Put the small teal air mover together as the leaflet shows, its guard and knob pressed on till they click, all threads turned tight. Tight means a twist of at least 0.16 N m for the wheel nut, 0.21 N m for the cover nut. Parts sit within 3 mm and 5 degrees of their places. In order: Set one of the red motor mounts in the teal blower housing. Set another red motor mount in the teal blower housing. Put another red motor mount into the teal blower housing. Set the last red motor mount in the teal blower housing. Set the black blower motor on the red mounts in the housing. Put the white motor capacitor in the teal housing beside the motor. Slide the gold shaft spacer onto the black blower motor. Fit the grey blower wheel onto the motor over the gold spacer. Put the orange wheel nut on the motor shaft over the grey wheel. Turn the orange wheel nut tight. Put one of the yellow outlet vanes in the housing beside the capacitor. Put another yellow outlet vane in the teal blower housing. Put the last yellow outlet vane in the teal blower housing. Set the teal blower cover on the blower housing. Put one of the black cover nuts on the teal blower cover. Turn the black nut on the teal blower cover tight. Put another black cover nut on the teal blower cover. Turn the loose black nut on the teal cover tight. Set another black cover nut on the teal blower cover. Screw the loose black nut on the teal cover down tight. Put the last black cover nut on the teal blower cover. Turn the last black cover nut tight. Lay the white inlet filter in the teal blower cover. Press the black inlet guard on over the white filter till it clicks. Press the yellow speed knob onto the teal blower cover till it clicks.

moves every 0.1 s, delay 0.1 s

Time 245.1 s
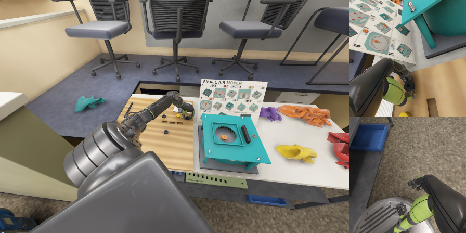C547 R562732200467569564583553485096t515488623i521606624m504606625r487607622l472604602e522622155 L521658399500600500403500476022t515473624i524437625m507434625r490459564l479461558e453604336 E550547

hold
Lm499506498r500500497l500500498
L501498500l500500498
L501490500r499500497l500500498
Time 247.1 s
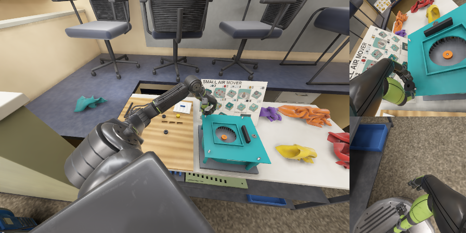C547 R562732200467569564583553485096t515488623i521606624m504606625r487607622l472604602e522622155 L544622375500600501403500474021t515473624i523438625m506435625r490457556l478458551e457600341 E550547

L500499499
hold
L500500500
L500502501
L500504501
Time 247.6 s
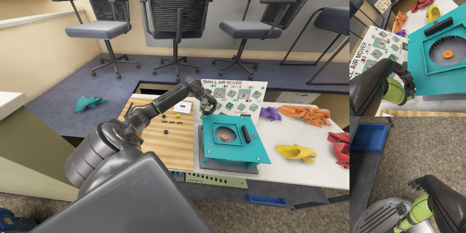C547 R562732200467569564583553485096t515488623i521606624m504606625r487607622l472604602e522622156 L544622375500600501403500474021t515472624i523438625m506435625r490457556l478458551e457600340 E550547

L500505500
L500505499
L500505499
L500505499
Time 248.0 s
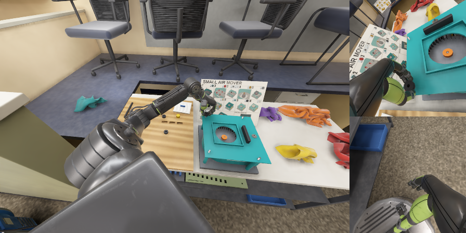C547 R562732200467569564583553485096t515488623i521606624m504606625r487607622l472604602e522622155 L544624375500600501403501474021t515472624i523438625m506435625r490457556l478458551e457600340 E550547

L500505499
L500504500
L500503500
L500502499t501489497i499505498m500506498
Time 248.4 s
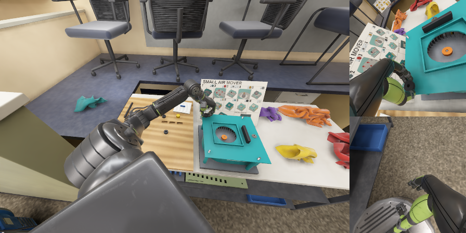C547 R562732200467569564583553485096t515488623i521606624m504606625r487607622l472604602e522622155 L544627375500600501403500474021t515472624i523438625m506435625r490457556l478458551e457601339 E550547

L500501499
L500501500
L500501500t501488497i500506499m500507498
L500499500t501486496i499507498
Lt501485496m500508497
hold
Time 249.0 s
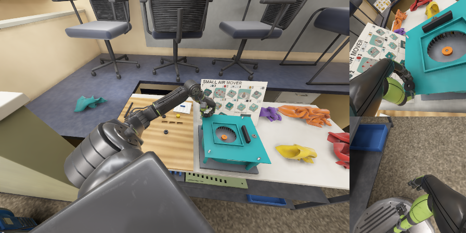C547 R562732200467569564583553485096t515488623i521606624m504606625r487607622l472604602e522622156 L544627375500600501403501474020t515472624i523438625m506435625r490457556l478458551e457601339 E550547

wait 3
Lt501490497i500505498m500505498
Lt500497500i500501500m500502500
Lt500501500i500499500m500499500
Lt500503500i499497500m500497500
L500500499t500505500i499494500m500495500r500500501
Lt500505500i500492500m500494500r500502503l500500503
Lt500502500m500497500r500502506l501502505
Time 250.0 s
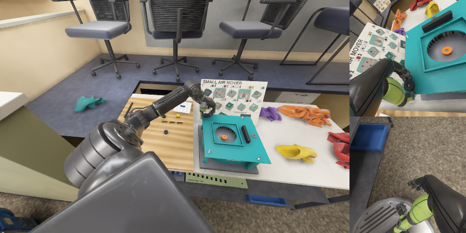C547 R562732200467569564583553485096t515488623i521606624m504606625r487607622l472604602e522622156 L544627375500600501403500474029t515476624i523434625m507431625r490458556l478458551e457601339 E550547

Li501497500r500501504l500501503
L502499498l501502505
L508499494500499500500r500500502
L512499494500498500500
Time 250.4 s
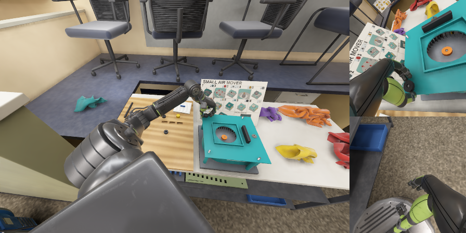C547 R562732200467569564583553485096t515488623i521606624m504606625r487607622l472604602e522622155 L545627375500600501403500474033t515477624i524429625m507429625r490459561l479460556e457602339 E550547

L504499512500497500500r500500502l500500502
L493500527500497500500r500500502
L481499521501497500500r500500502l500500501
L479500501500498500500t495494499r500500502
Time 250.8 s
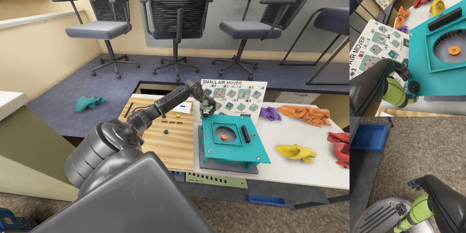C547 R562732200467569564583553485096t515488623i521606624m504606625r487607622l472604602e522622156 L545627379500600500404500471038t518482625i524429625m507429625r490459564l479461559e459601340 E550547

L492500475500498500500t499498500
L510499462500498500500
L520500475500498501500i500507499
L520500500500498501500i500503500m500505499
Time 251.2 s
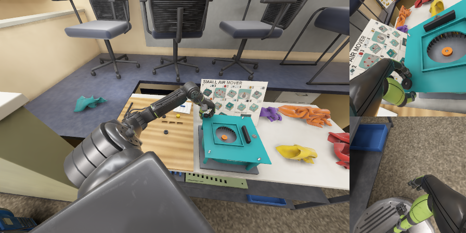C547 R562732200467570564583553485096t515488623i521606624m504606625r487607622l472604602e522622155 L544627371500600501406500467035t515477624i524428625m506426626r490459565l479461559e454602337 E550547

L507498526500498500500
L491500533499498500500
L478499522500497500500
L479500500501497499500t495495499i500499500
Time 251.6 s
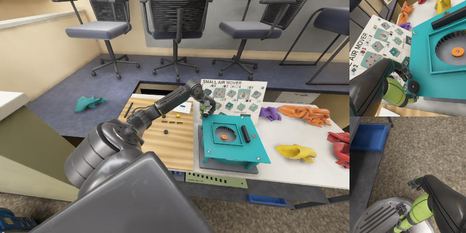C547 R562732200467569564583553485096t515488623i521606624m504606625r487607622l472604602e522622156 L544627381500600500407500463035t517480625i524430625m506429625r490459565l479461559e459601340 E550547

L495500473501498500500
L513499462500498500500t500500499
L522500476499498500500t501500500i500506499
L520500502499498500500
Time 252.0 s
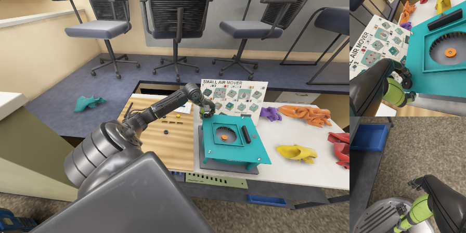C547 R562732200467570564583553485096t515488623i521606624m504606625r487607622l472604602e522622155 L544627371500600501408501460035t515477624i524428626m506426626r490459565l479461559e454603337 E550547

L505498526500498500500i500501500
L488499532500498501500
L477499520501497500500t496498500
L479500499500497499500t494495499
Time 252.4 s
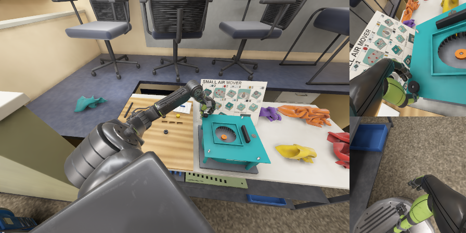C547 R562732200467569564583553485096t515488623i521606624m504606625r487607622l472604602e522622156 L543627381499600500410500456036t518480625i524429625m506429625r490459565l479461559e458602340 E550547

L497500473500498500500t498498500
L515499463500498500500
L524500478500498501500t501500500i500506499
L520500503500498501500
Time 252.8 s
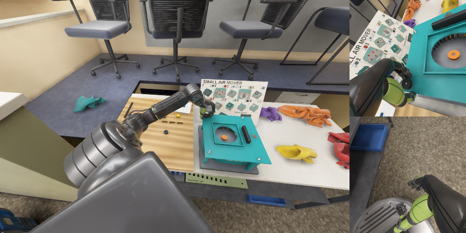C547 R562731200467570564583553484096t515488623i521606624m504606625r487607622l472604602e522622155 L543627372501600501412501453036t514477624i524427626m506425626r490459565l479461559e455604336 E550547

L503498526500498500500
L486499531500498500500
L475499518500497500500t496498500
L478500497500497499500t494494499
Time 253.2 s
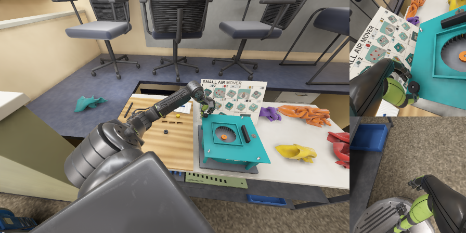C547 R562732200467569564583553485096t515488623i521606624m504606625r487607622l472604602e522622156 L545627379499600500413500451038t520482625i523430625m506429625r490459565l479461559e458602339 E550547

L499500473500498500500t498498500
L519499465500498500500
L526500479500498500500t501500500
L519499504500498501500
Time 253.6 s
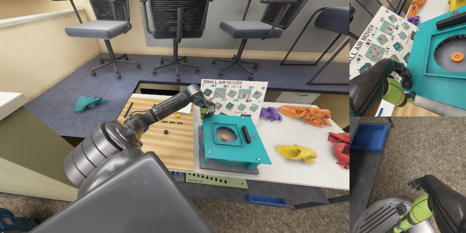C547 R562732200467570564583553485096t515488623i521606624m504606625r487607622l472604602e522622155 L545628371500600500415500447035t514477625i523428625m506426626r490459565l479461559e456604336 E550547

L500499526500498501500
L484500530500498500500
L475500516500497500500
L479500496500497499500t494495499
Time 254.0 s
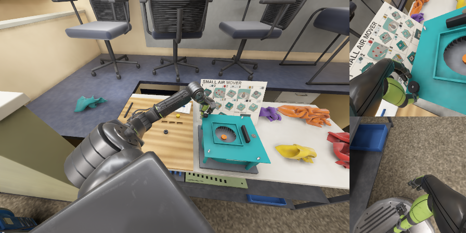C547 R562732200467569564583553485096t515488623i521606624m504606625r487607622l472604602e522622156 L543627381499600500418500443036t517480625i523429625m506429625r490459565l479461559e459603339 E550547

L501500473t498498500
L520499466500498500500
L527499481500498501500t501500500
L519499506500498501500
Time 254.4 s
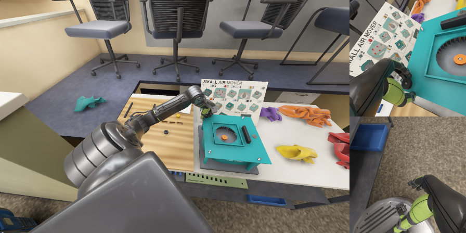C547 R562731200467570564583553484096t515488623i521606624m504606625r487607622l472604602e523622155 L544628372500600501420501441036t514477624i523427625m506425626r490459565l479461559e457605335 E550547

L499499526500498500500
L481500529500498500500
L473499515500497500500
L480500494500497499500t494494499
